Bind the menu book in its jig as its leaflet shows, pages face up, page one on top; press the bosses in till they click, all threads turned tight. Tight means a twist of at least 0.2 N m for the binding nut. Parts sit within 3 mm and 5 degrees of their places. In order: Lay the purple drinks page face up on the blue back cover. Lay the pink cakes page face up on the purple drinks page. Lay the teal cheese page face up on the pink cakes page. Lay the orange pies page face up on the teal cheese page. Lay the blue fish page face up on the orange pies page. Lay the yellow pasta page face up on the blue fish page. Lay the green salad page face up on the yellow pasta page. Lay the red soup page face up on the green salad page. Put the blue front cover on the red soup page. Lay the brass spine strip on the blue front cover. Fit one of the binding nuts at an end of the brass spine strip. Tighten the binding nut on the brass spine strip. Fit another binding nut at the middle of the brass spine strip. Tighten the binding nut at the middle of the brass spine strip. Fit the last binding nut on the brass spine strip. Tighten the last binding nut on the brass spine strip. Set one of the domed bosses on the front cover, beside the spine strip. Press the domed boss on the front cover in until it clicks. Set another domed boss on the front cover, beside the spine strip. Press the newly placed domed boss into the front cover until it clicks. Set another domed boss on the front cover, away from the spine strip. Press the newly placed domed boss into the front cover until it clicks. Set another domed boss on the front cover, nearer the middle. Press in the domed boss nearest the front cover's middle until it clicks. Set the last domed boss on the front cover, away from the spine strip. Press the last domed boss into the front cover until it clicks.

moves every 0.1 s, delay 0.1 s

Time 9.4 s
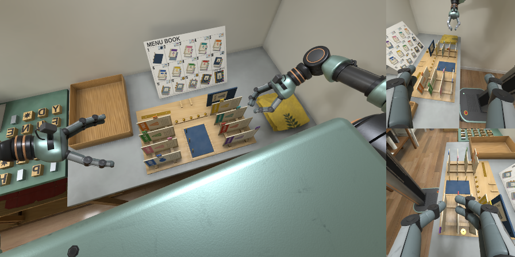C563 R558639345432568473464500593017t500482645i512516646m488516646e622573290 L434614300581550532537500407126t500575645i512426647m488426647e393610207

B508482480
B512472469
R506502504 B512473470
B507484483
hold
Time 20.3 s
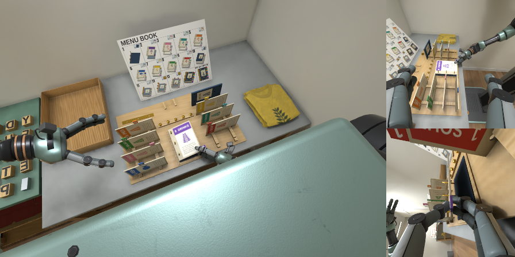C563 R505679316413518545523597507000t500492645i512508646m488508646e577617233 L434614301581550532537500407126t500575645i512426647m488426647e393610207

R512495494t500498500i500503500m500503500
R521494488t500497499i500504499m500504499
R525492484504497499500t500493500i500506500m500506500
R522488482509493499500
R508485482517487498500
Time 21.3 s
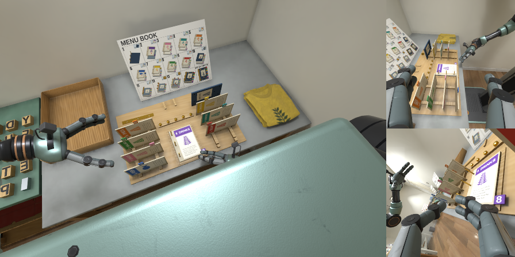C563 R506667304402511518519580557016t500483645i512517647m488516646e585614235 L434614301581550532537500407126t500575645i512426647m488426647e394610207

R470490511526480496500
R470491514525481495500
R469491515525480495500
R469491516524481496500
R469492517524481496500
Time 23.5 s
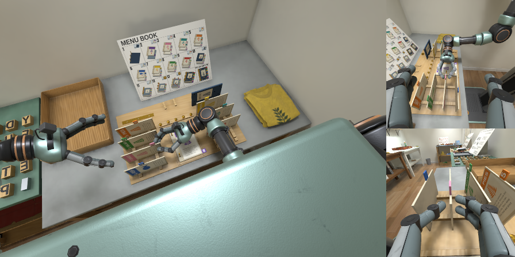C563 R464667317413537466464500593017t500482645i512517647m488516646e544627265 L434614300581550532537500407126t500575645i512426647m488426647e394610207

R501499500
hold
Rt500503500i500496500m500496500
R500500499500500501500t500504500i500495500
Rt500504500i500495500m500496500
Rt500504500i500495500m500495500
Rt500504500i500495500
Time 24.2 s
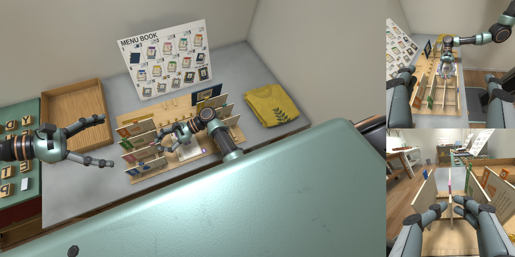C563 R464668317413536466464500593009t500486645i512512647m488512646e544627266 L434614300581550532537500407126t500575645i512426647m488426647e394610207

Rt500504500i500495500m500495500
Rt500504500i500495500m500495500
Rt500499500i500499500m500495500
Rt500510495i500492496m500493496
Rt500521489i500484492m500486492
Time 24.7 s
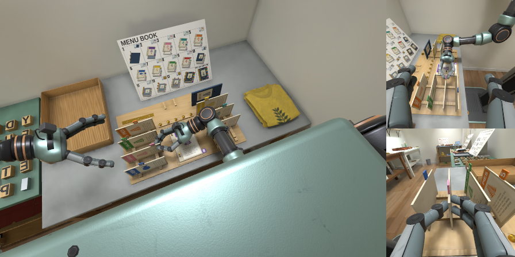C563 R464667317413536466464500593001t500489645i512507647m488507647e544627266 L434614300581550532537500407126t500575645i512426647m488426647e394610207

Rt500528482i500479488m500480488
Rt500526484
Rt500526484i500479489m500480489
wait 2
R504494501
R508487503
R514478504
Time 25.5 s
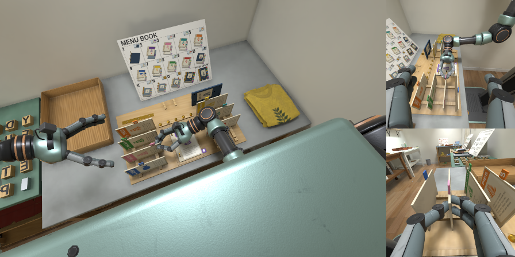C563 R465666318413536466464500593000t500492644i512506646m488506646e545627265 L434614300581550532537500407126t500575645i512426647m488426647e394610207

R518472505499501501500
R523469504495504503500
R527469502489509505500
R528474498483514508500
R527481495479517510500
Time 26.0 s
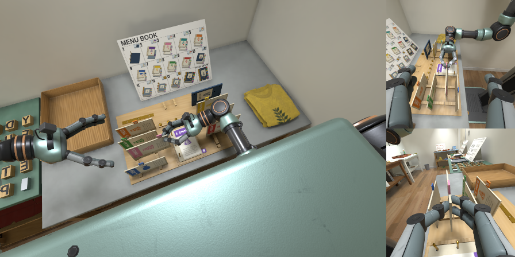C563 R475651320409529471473509596000t500492644i512506646m488506646e560627262 L434614300581550532536500407126t500575645i512426647m488426647e394610207

R526487494477519511500
R523491494476519511500
R521495494476520511500
R520499494475521511500
R519504494476520511500
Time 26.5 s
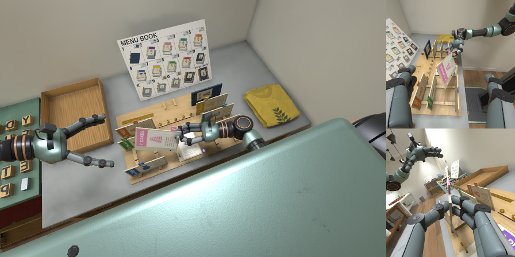C563 R487645318400504499501547588000t500492644i512506646m488506646e577621246 L434614301581550532537500407126t500575645i512426647m488426647e393610207

R518508494476520511500
R516512495476520511500
R515515494476520511500
R514518494476520510500
R513520495476520510500
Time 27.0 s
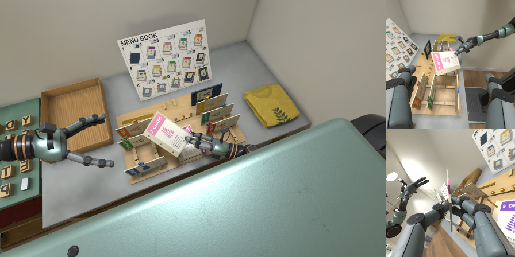C563 R496651316407492537515582555000t500492644i512506646m488506646e576615229 L434614301581550532537500407126t500575645i512426647m488426647e393611207

R512521495477519510500
R512521496478519510500
R512523496478518509500
R511525496480517509500
R507525498487511506500
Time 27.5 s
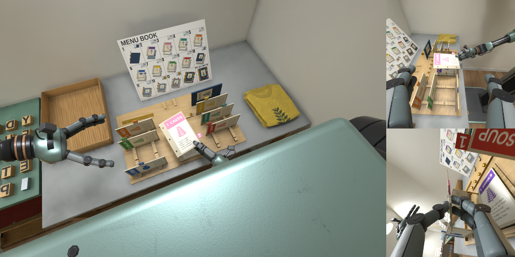C563 R503664315427500569510599511000t500492644i512506646m488506646e567612218 L434614301581550532537500407126t500575645i512426647m488426647e394611207

R503524499493506503500
R501515500
R501506500
hold
R501500499
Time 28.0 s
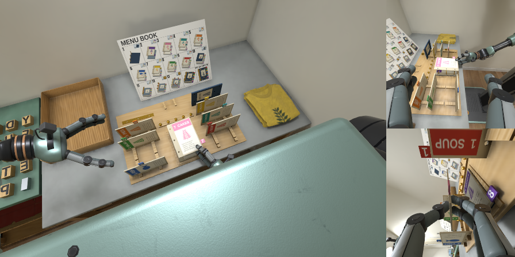C563 R505672315433504574506600501000t500492644i512506646m488506646e565613220 L434614301581550532537500407126t500575645i512426647m488426647e394610207

hold
hold
R500503500498501499500
R500507500496501499500
R501506500498501498500
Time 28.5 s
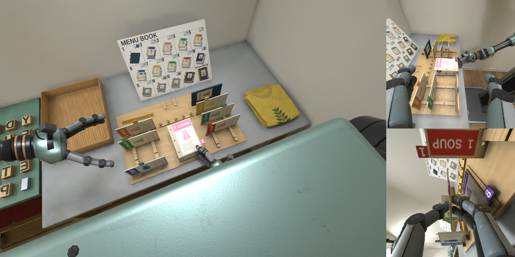C563 R505674315434506575507600498000t500492644i512506646m488506646e564613220 L434614301581550532537500407126t500575645i512426647m488426647e394610207

R501504500500500497500
R500504500502500496500
R500504499502500495500
R500505499502500495500t500525485i500478488
R500505499503500494500
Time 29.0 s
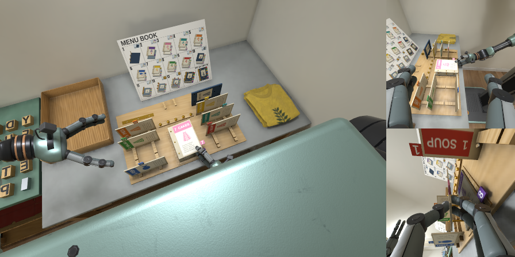C563 R504677315435510575515599500000t500492644i512506646m488506646e563614220 L434614301581550532537500407126t500575645i512426647m488426647e394610207

R500505500503500494500
R500505500502500494500
R500503499
hold
hold
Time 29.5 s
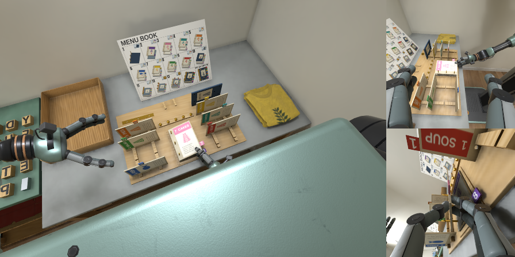C563 R504679314436513575523597503000t500492644i512506646m488506646e563614220 L434614301581550532537500407126t500575645i512426647m488426647e394610207

hold
R501499500t500513494i500488495m500489495
R501498500t500501500i500499500m500499500
R501497500t500499500i500501500m500501500
R503496498t500498500i500503500m500503500
R509496490t500497499i500503499m500504499
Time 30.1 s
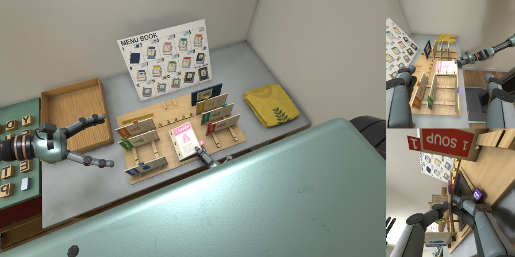C563 R505678314436513575523597503003t500489645i512509647m488509646e563613219 L434614301581550532537500407126t500575645i512426647m488426647e394610207

R516496483501500499500t500494500i500508500m500507500
R520494484503496497500
R522491491506492495500
R523487505511485492500
R522485517514480488500m500501500
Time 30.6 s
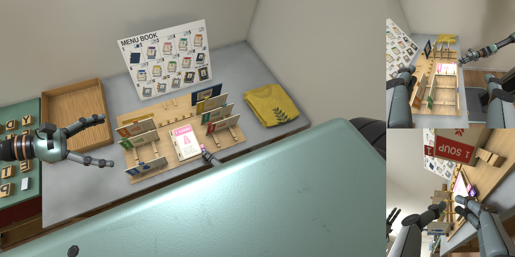C563 R514674310428512568530594515016t500483645i512516647m488515646e576609220 L434614301581550532537500407126t500575645i512426647m488426647e394611208

R520483522515478486500
R521482523516477485500
R520482523516477486500
R519481523516477486500
R519481524516477486500
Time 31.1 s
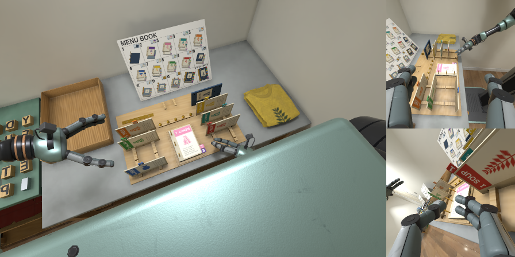C563 R524665321409519536538575555016t500483645i512517647m488516646e602605242 L434614301581550532537500407126t500575645i512426647m488426647e393610207

R518481524515478486500
R518481525516478486500
R518480526516478486500
R517480527515479487500
R516479528515479487500
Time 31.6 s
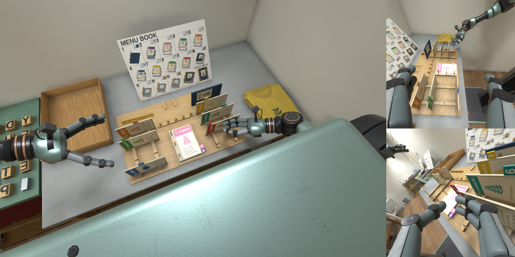C563 R534655334408538505524546586016t500483645i512517647m488516646e616594267 L434614301581550532537500407126t500575645i512426647m488426647e393610207

R515478530514479487500
R514478531514480487500
R513481533514480487500
R512485534514479487500
R512493536515479487500
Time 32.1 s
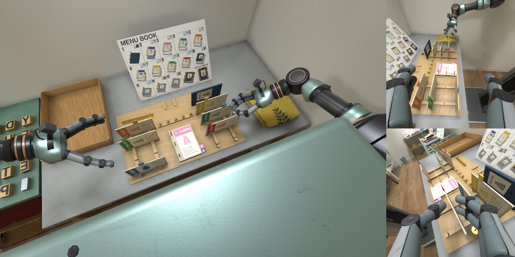C563 R542646351422561485495518598016t500483645i512517647m488516646e612594286 L434614300581550532537500407126t500575645i512426647m488426647e393610207

R510503534515479487500
R507516531514480487500
R503527524512483488500
R497531512508489492500
R492531501504495496500
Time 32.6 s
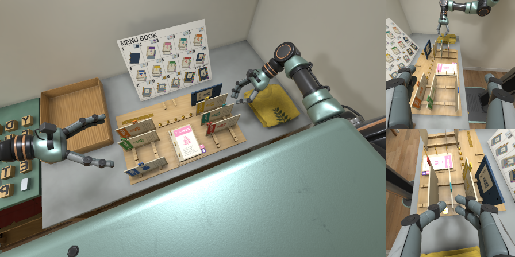C563 R546656365442579478466501594016t500483645i512517647m488516646e593605299 L434614300581550532537500407126t500575645i512426647m488426647e393610206

R490528495
R491522495
R494513496
hold
hold
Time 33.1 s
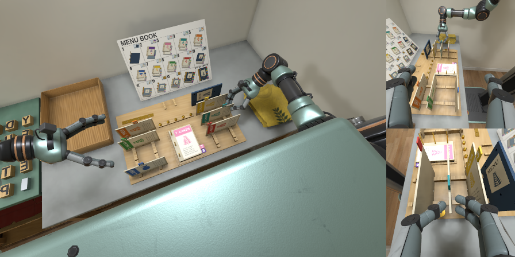C563 R543666364444580478464500593016t500483645i512517647m488516646e587609299 L434614300581550532537500407126t500575645i512426647m488426647e393610207

hold
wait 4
R499499499
hold
hold
hold
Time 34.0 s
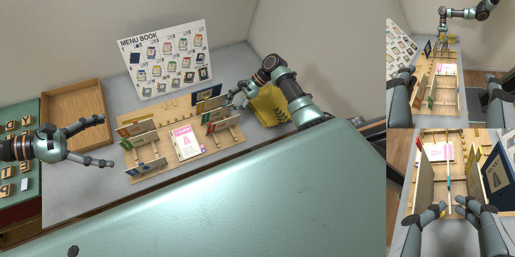C563 R542666364444580478464500593016t500483645i512517647m488516646e587609299 L434614300581550532537500407126t500575645i512426647m488426647e393610207

R500499498t500504500i500494499m500496500
R500500498500499501500
R501500498t500504500i500495500m500496500
Rt500504500i500496500m500495500
Rt500504500i500496500
Rt500504500i500495500m500495500
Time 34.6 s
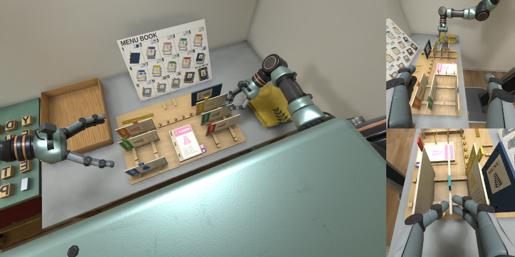C563 R542666364443579478464500593003t500489645i512510646m488510647e587609299 L434614300581550532537500407126t500575645i512426647m488426647e393610206

Rt500504500i500495500m500495500
Rt500501500i500499500m500499500
Rt500510495i500492496m500493496
Rt500521488i500484492m500485492
Rt500528482i500478488m500479488
Rt500526483
Rt500526484
hold
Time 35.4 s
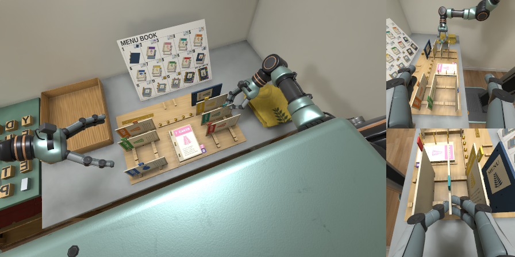C563 R542666364443579478464500593000t500492644i512507646m488507646e587609299 L434614300581550532537500407126t500575645i512426647m488426647e393610206

R500497499
R500492499
R500485499
R500473498
R499463497499501500500
R496456492494505503500
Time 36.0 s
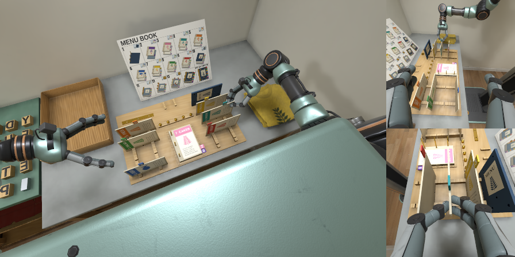C563 R542657364443579478464500593000t500492644i512507646m488507646e592606298 L434614300581550532537500407126t500575645i512426647m488426647e393610206

R491456486489510507500
R486459481484514509500
R483462478481516510500
R482464477480517511500
R481466477480517512500
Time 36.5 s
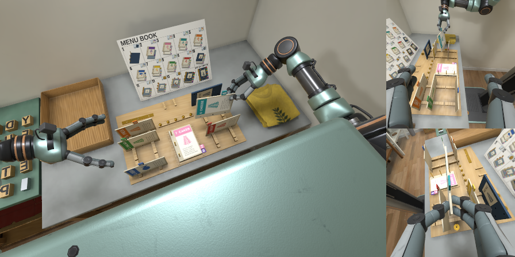C563 R535636355429565474484520597000t500492644i512507646m488507646e604599294 L434614300581550532536500407126t500575645i512426647m488426647e393610207

R478468479479517512500
R476473480479518512500
R476487480478518511500
R477501479476518511500
R479516477476518511500
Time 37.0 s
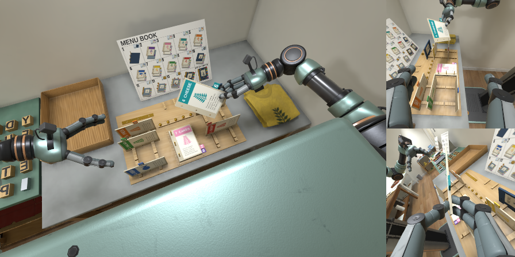C563 R522623345410539481507556582000t500492644i512507646m488507646e612594285 L434614300581550532536500407126t500575645i512426647m488426647e393610207

R483527475478517510500
R485534473479517509500
R487536474479516509500
R488538474479515508500
R488539474479515508500
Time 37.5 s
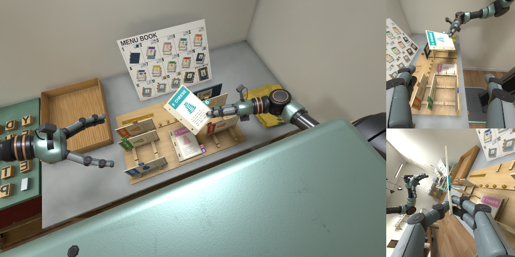C563 R513639333402517499515586549000t500492644i512507646m488507646e604607263 L434614300581550532537500407126t500575645i512426647m488426647e393610207

R488540473480515508500
R488541473480515508500
R489540474481514507500
R490540476482513506500t500525485i500478488m500480490
R493537483487509504500
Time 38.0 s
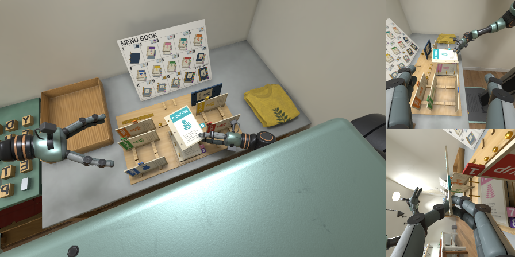C563 R507661320403506522509599510000t500492644i512507646m488507646e586616242 L434614301581550532537500407126t500575645i512426647m488426647e393611207

R497531491493505502500
R500519497
R501507500
hold
hold
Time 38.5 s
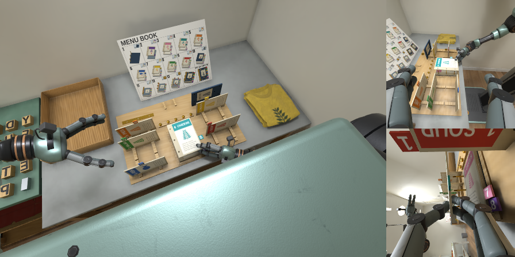C563 R505672317404506528506600500000t500492644i512507646m488507646e580619242 L434614301581550532537500407126t500575645i512426647m488426647e393610207

hold
R501503498500500498500
R501507498499501496500
R500506499500501496500
R500503500501500497500
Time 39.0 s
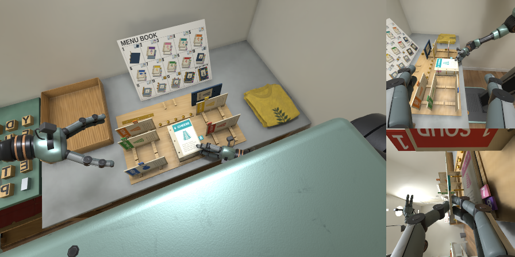C563 R506674316405510529510599499000t500492644i512507646m488507646e581618241 L434614301581550532537500407126t500575645i512426647m488426647e393610207

R500503500502500496500
R500503499502500495500
R500503498502500494500
R500504499502500494500
R500504499503500494500
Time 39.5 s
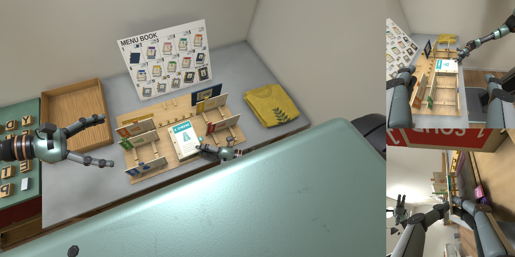C563 R505677316406517529519598503000t500492644i512507646m488507646e581618240 L434614301581550532537500407126t500575645i512426647m488426647e393610207

R500504499503500494500
hold
hold
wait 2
Rt500519490i500483491m500484493
R501498499t500507497i500494497m500494498
